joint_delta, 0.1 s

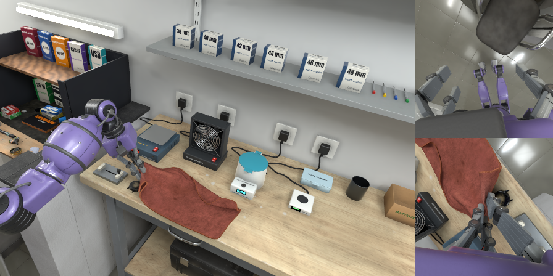R joints -37 88 99 54 62 -101 -39, 270 -888 951, -9 -40 -91, 17 90 -41, 1. L joints 136 51 -49 109 -67 115 -84, 488 -7 974, 0 0 -100, 0 -100 0, 128. Torso joints 184. Camera -479 -805 1621, 75 -32 -58, -33 -94 9

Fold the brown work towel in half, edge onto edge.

R489484490571453509579504
